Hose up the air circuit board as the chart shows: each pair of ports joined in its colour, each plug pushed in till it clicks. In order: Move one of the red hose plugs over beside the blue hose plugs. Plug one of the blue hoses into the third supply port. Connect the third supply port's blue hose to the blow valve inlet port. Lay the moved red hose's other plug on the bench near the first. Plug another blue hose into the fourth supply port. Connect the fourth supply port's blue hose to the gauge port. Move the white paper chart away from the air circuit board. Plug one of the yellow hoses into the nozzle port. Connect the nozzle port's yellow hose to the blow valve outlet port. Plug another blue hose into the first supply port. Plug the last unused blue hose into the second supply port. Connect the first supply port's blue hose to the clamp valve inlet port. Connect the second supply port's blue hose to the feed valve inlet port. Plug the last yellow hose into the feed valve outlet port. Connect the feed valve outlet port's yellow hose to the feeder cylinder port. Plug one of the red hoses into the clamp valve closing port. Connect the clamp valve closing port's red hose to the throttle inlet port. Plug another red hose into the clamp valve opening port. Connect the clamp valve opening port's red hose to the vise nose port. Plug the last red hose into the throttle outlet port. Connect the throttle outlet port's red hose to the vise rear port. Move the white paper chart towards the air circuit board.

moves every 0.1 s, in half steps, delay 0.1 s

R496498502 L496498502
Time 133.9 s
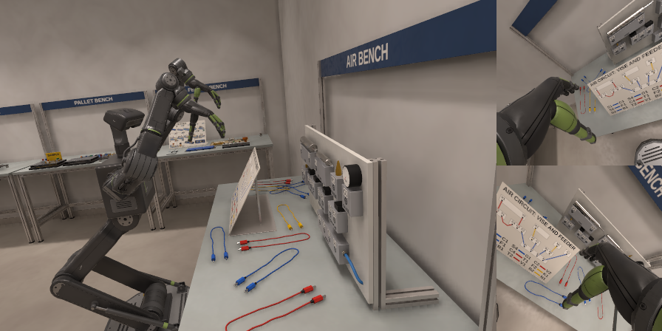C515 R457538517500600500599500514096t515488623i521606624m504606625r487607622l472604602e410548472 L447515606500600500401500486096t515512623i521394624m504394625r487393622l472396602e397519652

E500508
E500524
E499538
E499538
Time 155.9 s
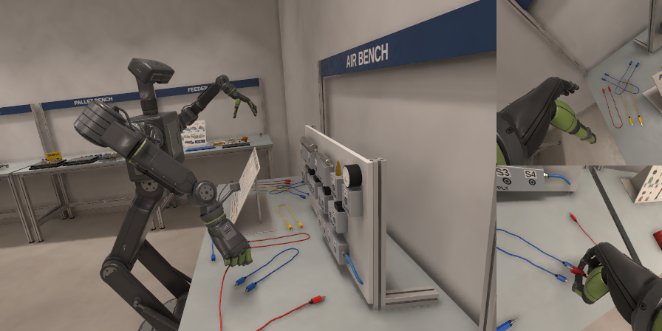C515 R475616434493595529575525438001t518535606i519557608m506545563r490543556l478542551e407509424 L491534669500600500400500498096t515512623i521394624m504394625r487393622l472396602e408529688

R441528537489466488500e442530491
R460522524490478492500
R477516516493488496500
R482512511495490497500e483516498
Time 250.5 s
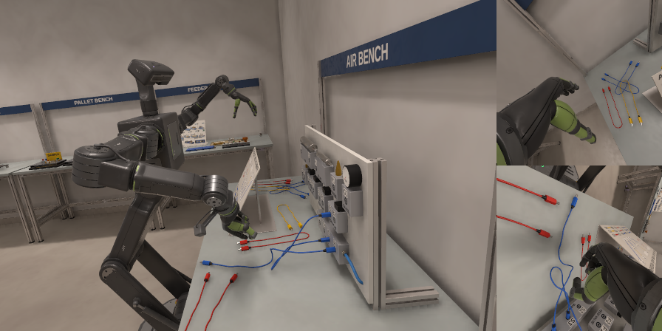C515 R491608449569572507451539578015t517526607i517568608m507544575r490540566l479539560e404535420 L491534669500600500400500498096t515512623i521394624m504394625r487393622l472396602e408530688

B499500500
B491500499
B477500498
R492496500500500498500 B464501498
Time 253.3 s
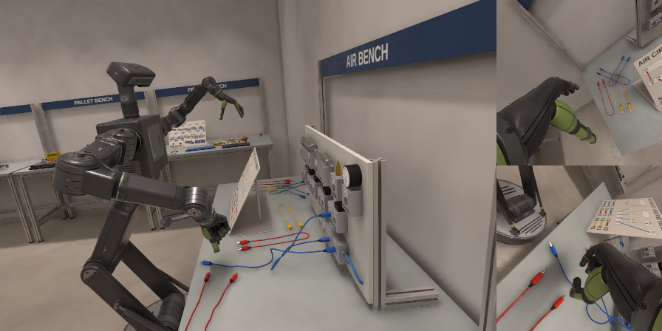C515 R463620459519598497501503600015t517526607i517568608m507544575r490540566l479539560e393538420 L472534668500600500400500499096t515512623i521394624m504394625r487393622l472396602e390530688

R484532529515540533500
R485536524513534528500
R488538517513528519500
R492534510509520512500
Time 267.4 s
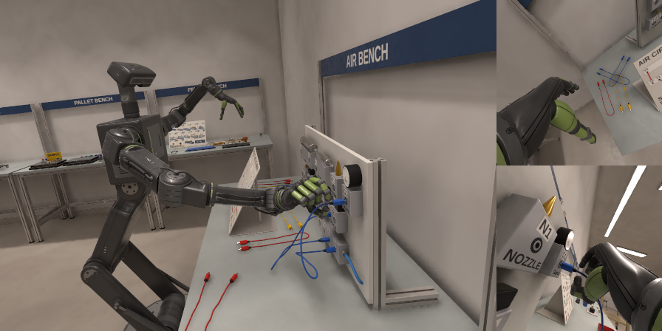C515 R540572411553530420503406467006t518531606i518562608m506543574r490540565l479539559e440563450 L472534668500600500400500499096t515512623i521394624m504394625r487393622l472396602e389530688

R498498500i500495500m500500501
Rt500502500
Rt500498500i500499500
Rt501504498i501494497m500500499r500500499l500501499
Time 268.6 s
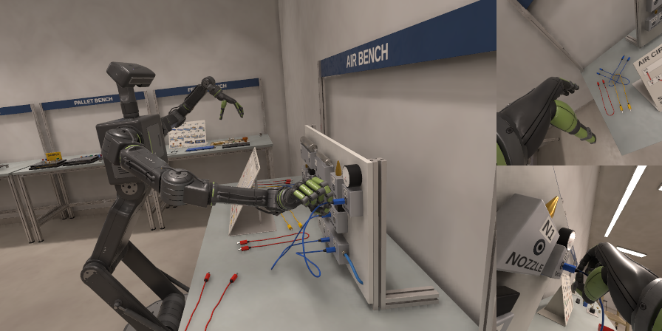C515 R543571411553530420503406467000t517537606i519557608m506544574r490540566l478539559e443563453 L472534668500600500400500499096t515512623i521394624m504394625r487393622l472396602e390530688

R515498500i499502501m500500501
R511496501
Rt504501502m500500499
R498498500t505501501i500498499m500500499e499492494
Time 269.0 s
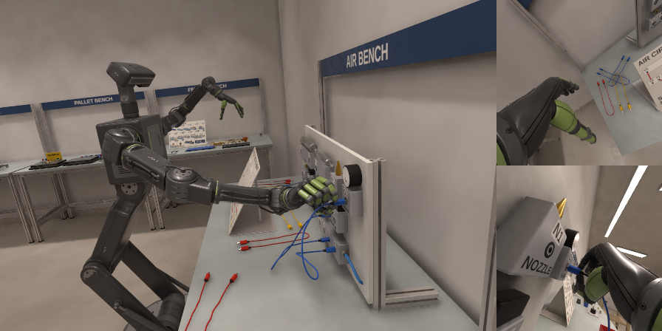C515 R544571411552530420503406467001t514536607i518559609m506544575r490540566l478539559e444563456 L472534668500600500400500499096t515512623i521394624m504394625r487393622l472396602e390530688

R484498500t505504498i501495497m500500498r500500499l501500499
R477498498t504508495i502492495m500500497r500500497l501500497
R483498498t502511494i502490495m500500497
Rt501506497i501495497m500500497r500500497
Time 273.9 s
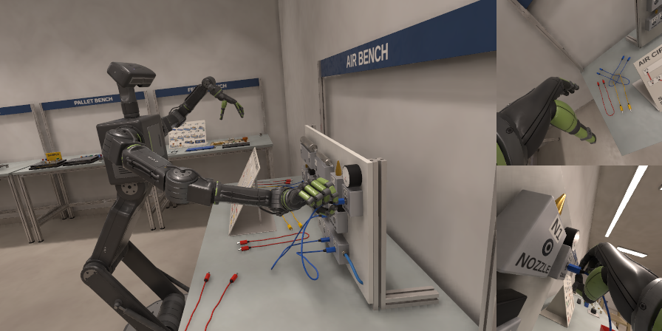C515 R543572409553530420503406467000t517536607i519557608m506544575r490540566l479539559e442562452 L473534668500600500400500499096t515512623i521394624m504394625r487393622l472396602e390531688

Rt501501499
R496498499t500500499
Rt499500500
hold
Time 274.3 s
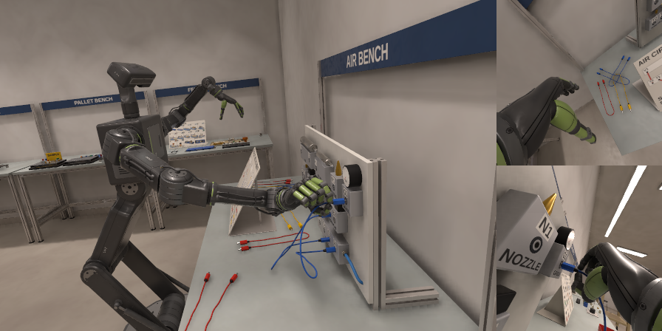C515 R541571409553530420503406467000t518537606i519557608m506543574r490540566l479539559e441561450 L472534668500600500400500499096t515512623i521394624m504394625r487393622l472396602e390531688

Rm500501500
R493498496
R490496492
R499496494
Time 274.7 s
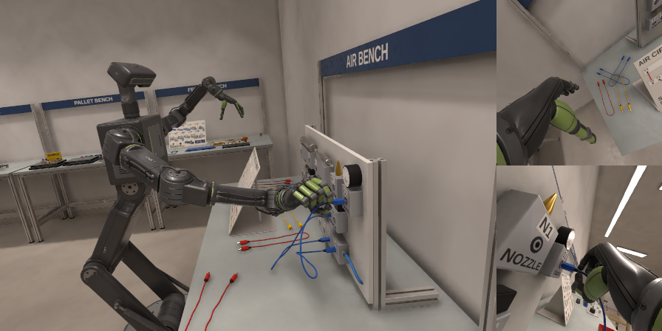C515 R541571409553530420503406467000t518537607i519557608m506544574r490540566l479539559e440561449 L472534668500600500400500499096t515512623i521394624m504394625r487393622l472396602e390531688

R512498499
R521498501
R521498501
R515498500
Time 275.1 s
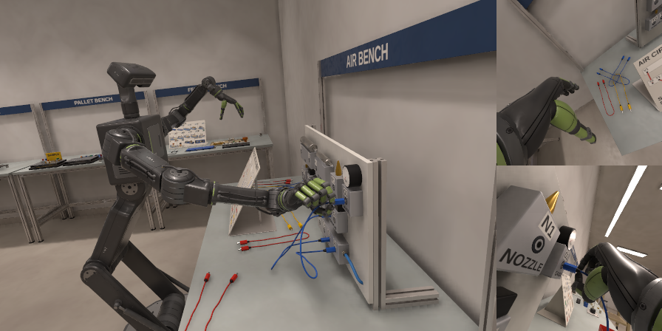C515 R544571409553530420503406467000t517537607i519557608m506544574r490540566l479539559e444561454 L472534668500600500400500499096t515512623i521394624m504394625r487393622l472396602e390531688

R509498502
R504496501
R498498500t501501499m501499500
R482498500
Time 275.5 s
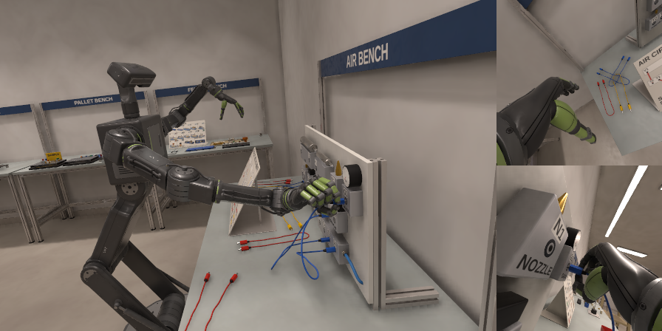C515 R546571409553530420503406467000t517536607i519557608m506544574r490540566l479539559e445561456 L472534668500600500400500499096t515512623i521394624m504394625r487393622l472396602e390531688

R465498501
R468498498t501502499
hold
Rt499500500m499500500
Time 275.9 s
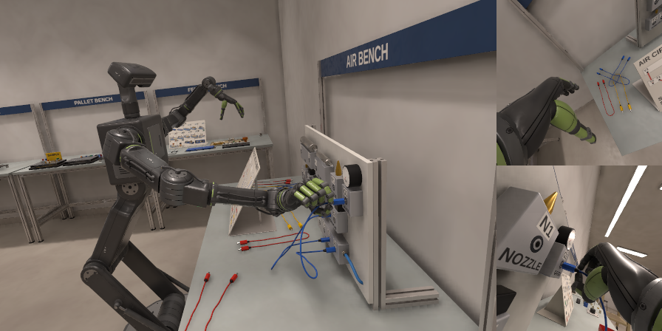C515 R541571409553530420503406467000t518538606i519557608m507543574r490540566l479539559e440562450 L472534668500600500400500499096t515512623i521394624m504394625r487393622l472396602e390531688

Rt499499500
hold
hold
hold
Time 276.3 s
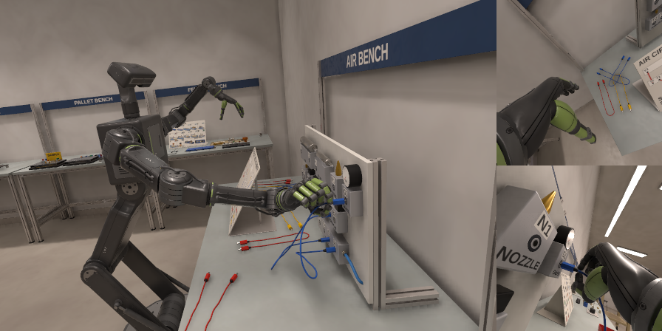C515 R541571409553530420503406467000t517537606i519557608m506543574r490540566l479539559e441562450 L472534668500600500400500499096t515512623i521394624m504394625r487393622l472396602e390531688

R495498497
hold
hold
hold
R498498507t500490502i499509500
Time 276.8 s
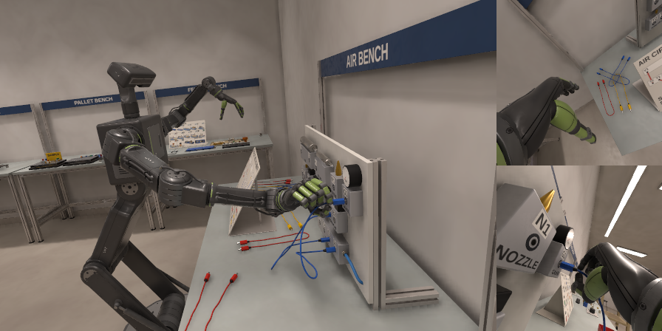C515 R541571408553530420503406467000t517537606i519557608m506543574r490540566l479539559e440562450 L472534668500600500400500499096t515512623i521394624m504394625r487393622l472396602e390531688

R499496513
R501496514t500492501
R505496511t500498499
R512498507
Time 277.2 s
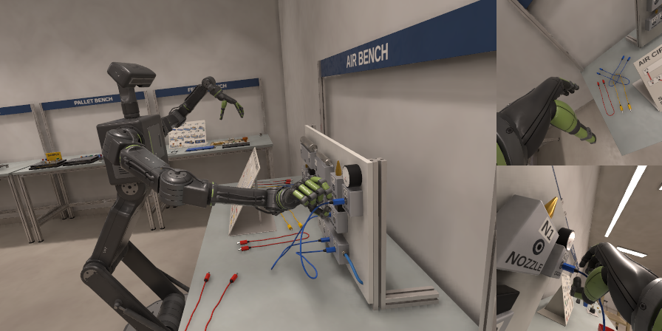C515 R542571411553530420503406467012t517528607i518566608m506543574r490540566l479539559e441562451 L472534668500600500400500499096t515512623i521394624m504394625r487393622l472396602e390531688

R517498502t500500499
R516498500
R512496499
hold
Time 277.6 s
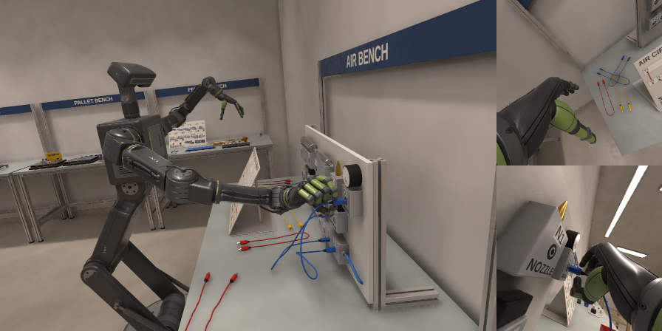C515 R545571412553530420503406467012t517528606i518566608m506543574r490540566l479539559e445562456 L472534668500600500400500499096t515512623i521394624m504394625r487393622l472396602e390531688

R500498500
hold
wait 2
Rt500505500i500495500
hold
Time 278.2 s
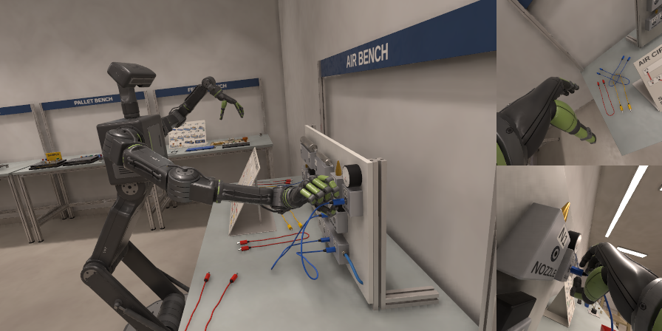C515 R546571412553530420503406467012t517528606i518566608m506543574r490540566l479539559e445562456 L472534668500600500400500499096t515512623i521394624m504394625r487393622l472396602e390531688

hold
Ri500495500
Rt500501500i500495500
Ri500495500
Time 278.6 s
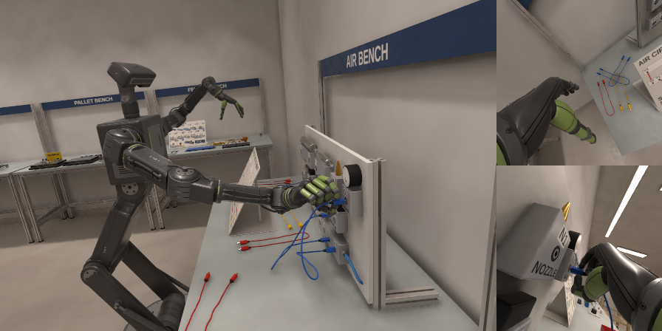C515 R546571412553530420503406467004t517533607i518560608m506543574r490540566l479539559e445562456 L472534668500600500400500499096t515512623i521394624m504394625r487393622l472396602e390531688

Rt501497500i501495500
Rt501507496i502492495m500501499r500500499l500500499
Rt502517491i503485490m500500497r500500497l500500498
Rt503523486i505480484l501500497
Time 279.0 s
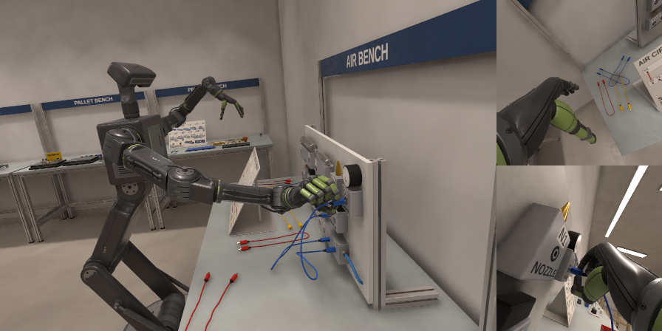C515 R546571411553530420503406467002t518533606i519557608m506543573r490540565l479539559e445562456 L472534668500600500400500499096t515512623i521394624m504394625r487393622l472396602e390531688

Rt503521487i504480485m500500497r500500497
Rt503522487i504479484m500500497r500500497l501501497
Rm500500497
R498498499t503521487m500500497r500500497l500500498
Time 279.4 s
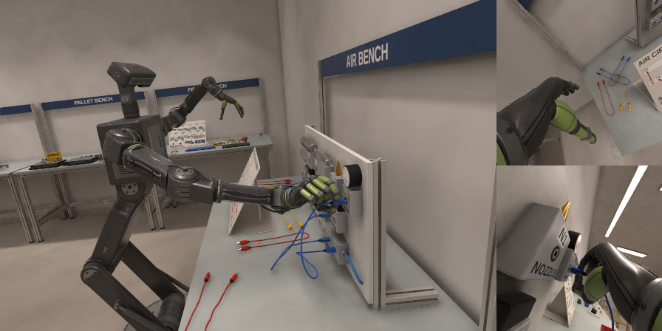C515 R546571412553530420503406467001t518535606i518558608m506543569r491540561l479540555e445562456 L472534668500600500400500499096t515512623i521394624m504394625r487393622l472396602e390531688

R499498496m500500497r499500497l500500498
R501498496
R506498499m500500497r500501498l500501498
R508498500
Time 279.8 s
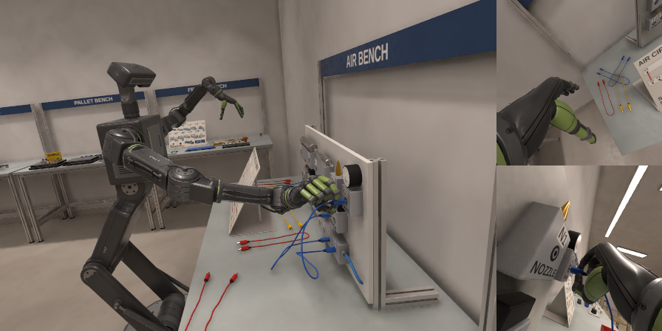C515 R546571411553530420503406467000t517535606i518558608m506543566r490540558l479540553e446562457 L472534668500600500400500499096t515512623i521394624m504394625r487393622l472396602e390531688

R512500499
R513500501m500501498r499501499l500501499
R513500501
R513500503
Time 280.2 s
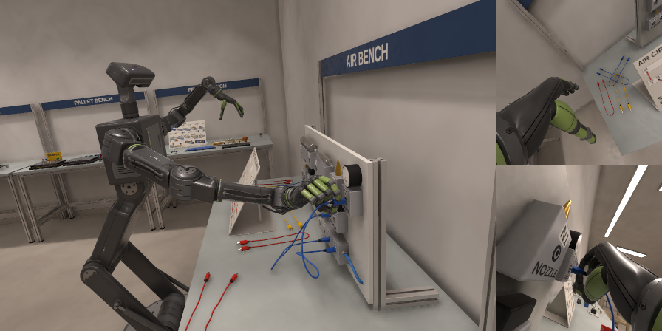C515 R546571411552529420503406467000t516536605i518557608m506544563r490541557l479541552e447562459 L472534668500600500400500499096t515512623i521394624m504394625r487393622l472396602e390531688

Ri505479485m500501500r500502499
hold
hold
R509500504
R507500504
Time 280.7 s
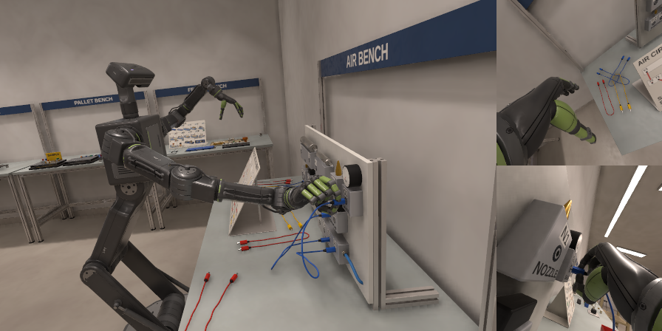C515 R546571411552529420503406467001t516536605i518557608m506545563r490543556l478541551e447562459 L472534668501600500400501499096t515512623i521394624m504394625r487393622l472396602e390531688

R508500506
R510500508
R512500507
R515500509
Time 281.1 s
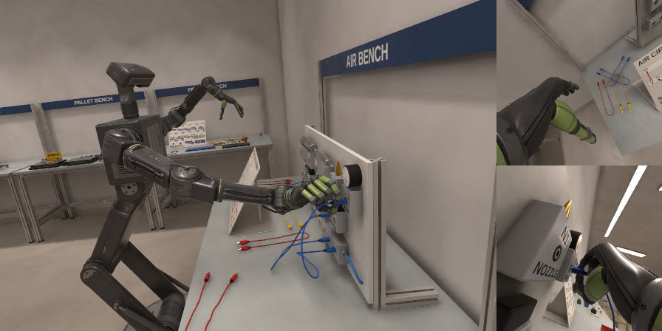C515 R546571411552529420502406467001t516536605i518557608m506545563r490543556l478541551e447562459 L472534668500600500400500499096t515512623i521394624m504394625r487393622l472396602e390531688

hold
R515500511
hold
hold
hold
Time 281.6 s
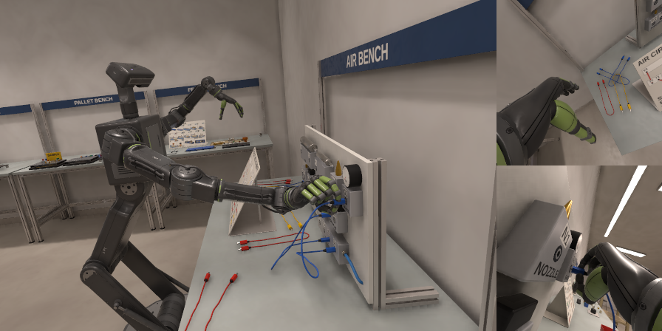C515 R547571411552529420502406467001t516536605i518557608m506545563r490543556l478541551e447562460 L472534668501600500400501499096t515512623i521394624m504394625r487393622l472396602e390531688

R508500508
R503500505
R500500502
R499500502
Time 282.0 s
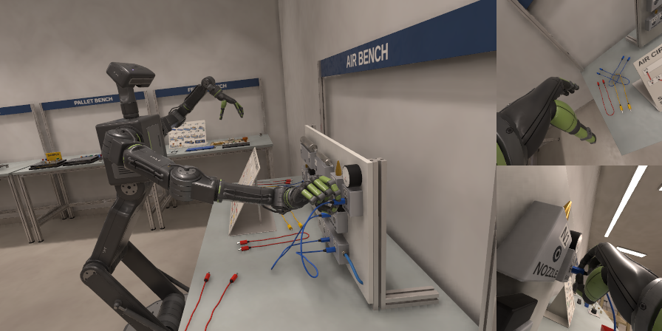C515 R546571411553529420503406467000t516536605i518557608m506545563r490543556l478541551e446562458 L472534668500600500400500499096t515512623i521394624m504394625r487393622l472396602e390531688

hold
hold
R505498503
R507498504
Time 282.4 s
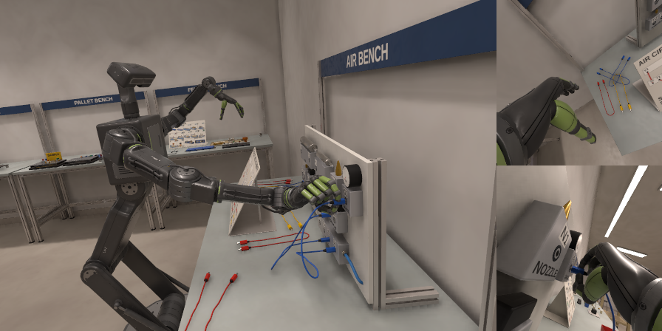C515 R546571411552530420503406467000t517536605i518557608m506545563r490543556l478541551e446562457 L472534668500600500400500499096t515512623i521394624m504394625r487393622l472396602e390531688

R512500507
R516500506
R518500508
R519500510
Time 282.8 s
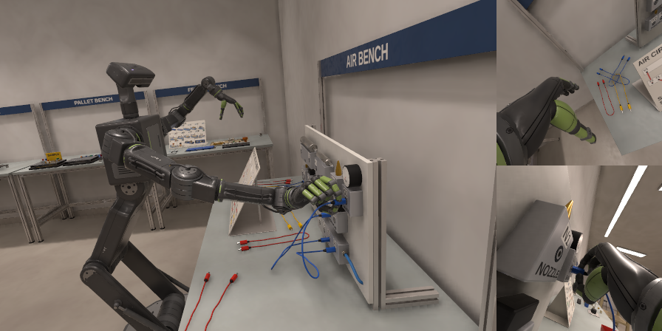C515 R547571411552529420503406467000t516536605i518557608m506545563r490543556l478541551e448562461 L472534668501600500400501499096t515512623i521394624m504394625r487393622l472396602e390531688

R519500510
R517500510
hold
hold
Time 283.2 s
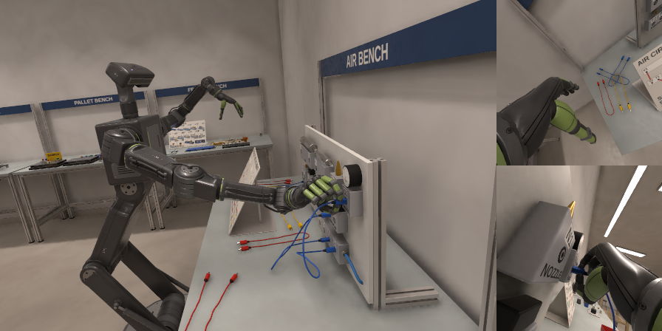C515 R548571411552529420502406467000t516536605i518557608m506545563r490543556l478541551e449562462 L471534668501600500400501499096t515512623i521394624m504394625r487393622l472396602e390531688

hold
R509500504
R502498501e490492484
R500498500
hold
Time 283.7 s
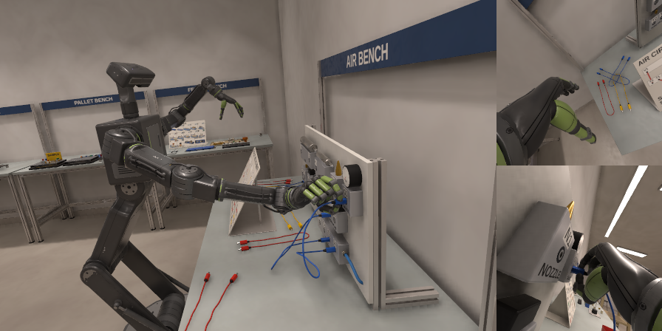C515 R547571411553529420503406467000t516536605i518557608m506545563r490543556l478541551e448562459 L472534668500600500400500499096t515512623i521394624m504394625r487393622l472396602e390530688

hold
hold
R503496503t502511495i502488494
R499496502t499500500i500499500
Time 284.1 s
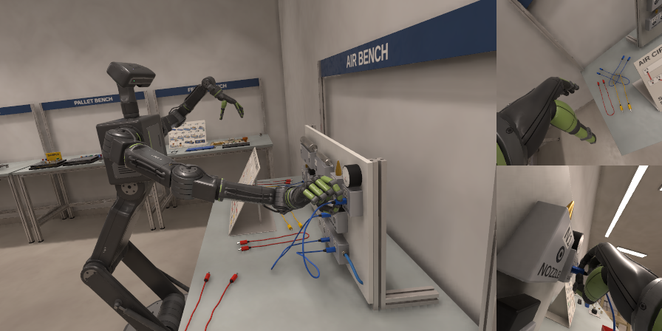C515 R547571411552530420503406467001t516536605i518557608m506545563r490543556l478541551e447562459 L472534668500600500400500499096t515512623i521394624m504394625r487393622l472396602e390530688

R490498502t500498500i500502500
R478498501t500496501i500504499
R468498498t500493501i499507499m500499503r500499502l500499502
R468498496t501493502i499507499m500499507r500497503l500499504
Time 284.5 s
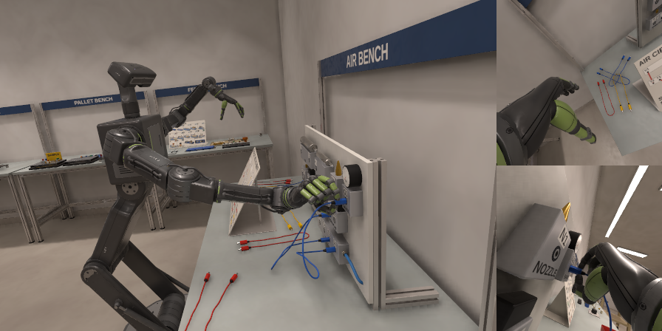C515 R545571412553530420503406467006t516532606i518561608m506545563r490543556l478541551e445562456 L473535668500600500400500499096t515512623i521394624m504394625r487393622l472396602e390530688

R478498495t501497500i499504500m500498508r500498506l500499503
Rt501500499m500499507r500499504l501499505
Ri500499500m500500505r500500503
Rr500500502l501499504
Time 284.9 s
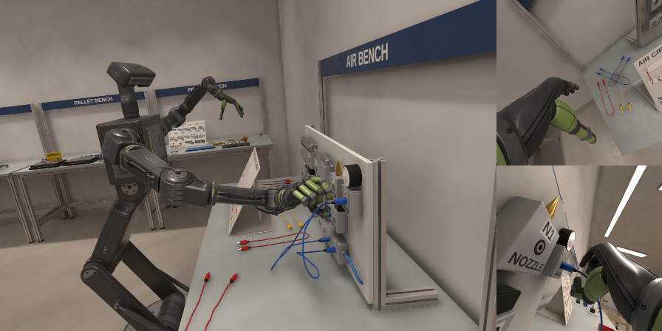C515 R542571411553530420503406467012t517528606i517566608m506543572r490540562l479540557e441562451 L472534668500600500400500499096t515512623i521394624m504394625r487393622l472396602e390530688

Rr500500502l500500502
Rr500500502
Rt500504500i500495500r500500503l500500501
hold
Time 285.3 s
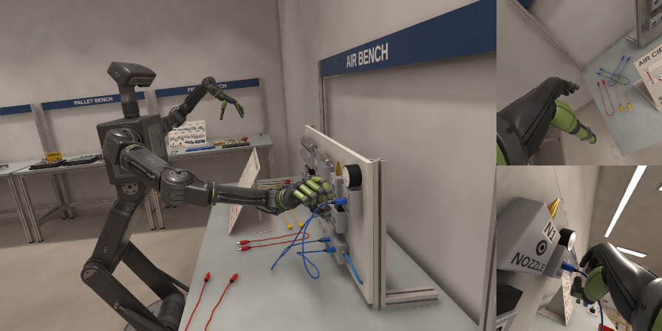C515 R542571411553530420503406467010t517529606i517565608m506543574r490540565l478539559e441562451 L472534668500600500400500499096t515512623i521394624m504394625r487393622l472396602e390531688

Rt500504501i500495500
Ri501495500
Rt500502500i500495500
Rt500499500i500499500
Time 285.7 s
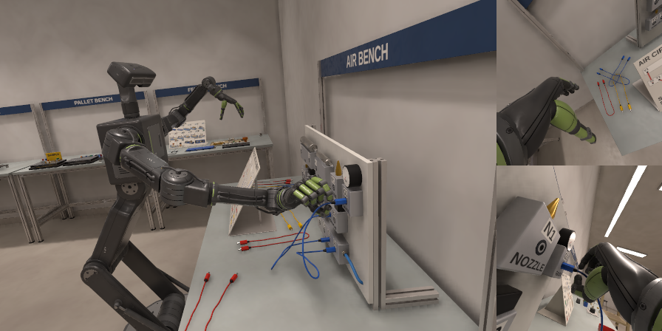C515 R542571411553530420503406467003t517533607i518559608m506543574r490540566l479539560e441562451 L472534668500600500400500499096t515512623i521394624m504394625r487393622l472396602e390531688

Rt501504497i501494497m500500499r500500499l500500499
Rt500503500i500499500m500500501r499500500l501500500
Rt500504500r499500500
Rt501505498i501495498m500500499r500500499l500500499
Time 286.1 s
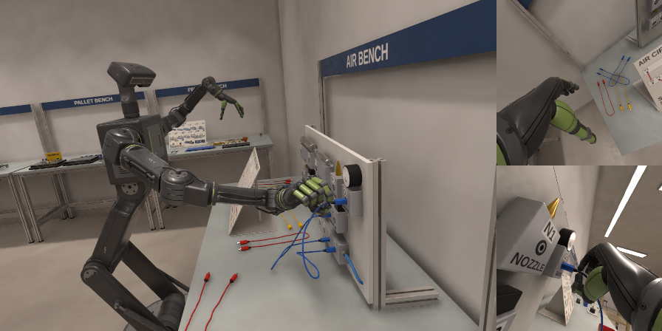C515 R542571411553530420503406467000t517536606i519556608m506543574r490540566l479539559e441562451 L472534668500600500400500499096t515512623i521394624m504394625r487393622l472396602e390531688

Rt500501500i500501500m500501500r501500500l500500501
Rt501504498i501495497m500500499r501500499l500500499
R500496500t500499502i500502501m500500501r500500501l500500501
R504496501i500502501
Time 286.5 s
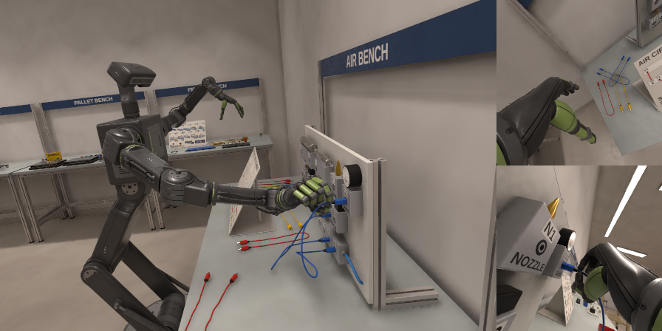C515 R542571411553530420503406467000t518538605i519555607m506543573r490540565l479539559e441562451 L472534668500600500400500499096t515512623i521394624m504394625r487393622l472396602e390531688

R511498501i499503501
R515500502
R514500505i499500500
R514498507
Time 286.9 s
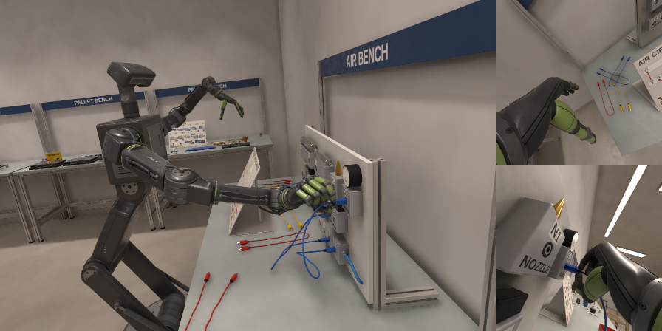C515 R543571411552530420503406467000t518537607i518558607m506543574r490540566l478539560e444562454 L472534668500600500400500499096t515512623i521394624m504394625r487393622l472396602e390530688

R514500507i500499501
hold
R507500504t500501499
R499500502
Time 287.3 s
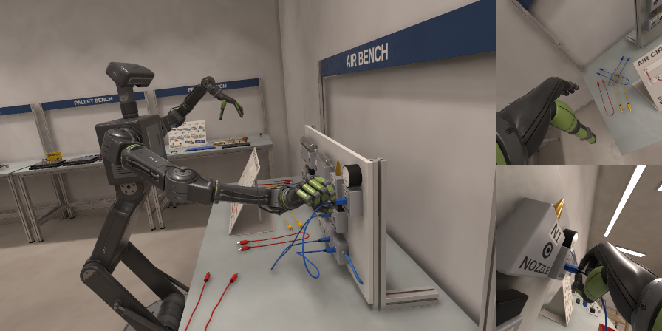C515 R543571411552529420502406467000t518536607i518557608m506543574r490540566l478539560e444562455 L472534668501600500400500499096t515512623i521394624m504394625r487393622l472396602e390530688

R494498500
R491498498
R492498500
Ri500499500
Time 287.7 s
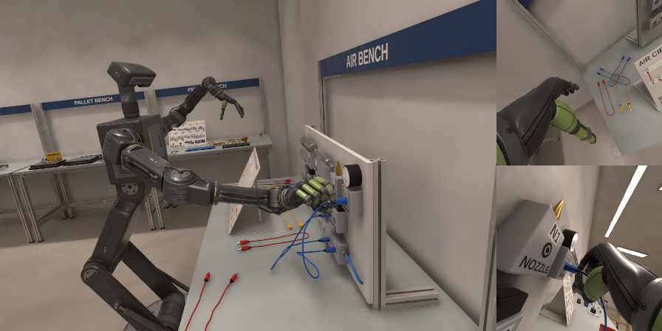C515 R543572412553530421503406467000t518537606i518557609m506543574r490540566l478539560e442562453 L473534668500600500400500499096t515512623i521394624m504394625r487393622l472396602e390530688

hold
hold
Ri500500499
hold
hold
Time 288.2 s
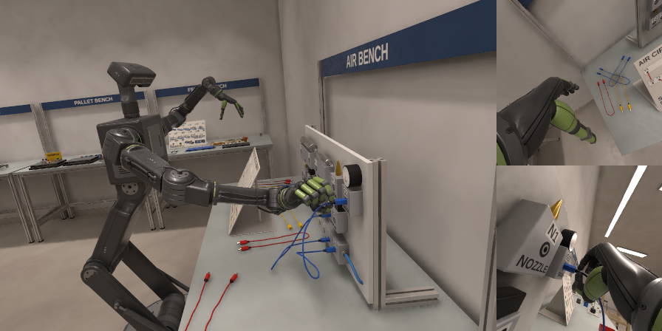C515 R543571411553530420503406467000t518537606i518557608m506543574r490540566l478539560e442563452 L472534668500600500400500499096t515512623i521394624m504394625r487393622l472396602e389531688

R483488504500498500500t500487501i499511500 L503500479496504499500t500489501i500511501m500512500r500512500l500509504
R467476508498494499500t500485501e468486456 L507504455492508500500
R447452501493490498500t500489501e446474433 L513512429486512501500t500487501i500513501m500512500r500512500l500507504
R432432490490486494500t500498500e427464421 L518520409482514502500t500488500i500511500m500512500r500512500l501507503
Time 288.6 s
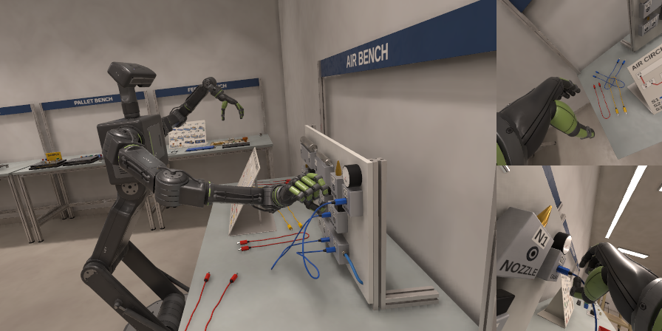C515 R537566413556528422504405469016t518524607i518567608m506543574r490540566l478539560e435560443 L474536660500600494400500504080t515501624i521406625m504405625r488405622l472404606e392530688

R422422485488482493500t500502499 L522526400482514502500t500488500i500511500m500512500r500512500l501518503
R420422487487478491500 L522528400484510502500t500488500i500510500m500512500r500512500l501518502
R416426501489472490500 L523530402486506501500t500489500i500511500m500512500r500512500l500513500
R411434516492468492500 L523530402488502501500t499500500i500500499m500501500r500505500l499500500
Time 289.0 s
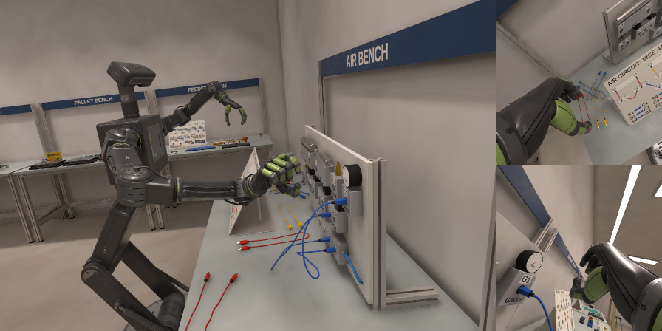C515 R520550411569518430502403478015t518526606i517568608m506543574r490540566l478539560e415550428 L480542638497598482401499512052t515487625i521419626m504420625r488420622l473423609e400530686

R408448535497466495500 L521528402t500490499i500505499m500502499r500505500l499500500
R408462552501466498500 L521526402498498500500t500498500i500505500m500504500r500503500l500501500
R413474563504468501500 L523524402500496502500t500496500i500505500m500505500e573486471
R417482570507470504500 L524522399504494501500t500499500i500503500m500504500
